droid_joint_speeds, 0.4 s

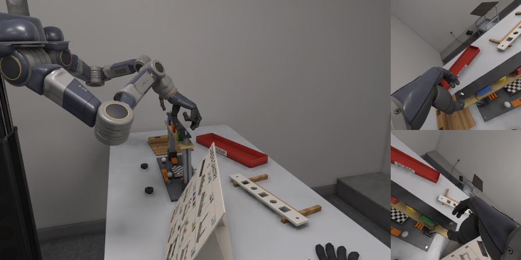R joints 28 62 -72 96 32 -87 53, 550 -85 1029, 0 -1 -100, 100 1 0, 39, tips 15 19 124, 24 73 125, 6 73 125, -10 40 66, -21 39 59. L joints 60 69 -81 99 48 -71 37, 549 263 1029, 0 0 -100, -100 -1 0, 39, tips 15 -19 124, 24 -73 125, 6 -74 125, -10 -40 66, -21 -39 59. Torso joints 659. Base. Camera 334 -1144 1340, 22 93 -29, 97 -24 -2

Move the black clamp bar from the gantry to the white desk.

[0.03, -0.12, -0.08, -0.04, -0.11, 0.11, 0.00, 0.73, 0.000, 0.012, 0.000, 0.000, -0.016, 0.000, 0.000, -0.016, 0.000, 0.000, 0.000, 0.000, 0.000, 0.000, 0.000, 0.02, -0.12, -0.09, -0.03, -0.13, 0.09, 0.00, 0.73, 0.000, -0.012, 0.000, 0.000, 0.016, 0.000, 0.000, 0.016, 0.000, 0.000, 0.000, 0.000, 0.000, 0.000, 0.000, 0.000, 0.000, 0.000, 0.000]
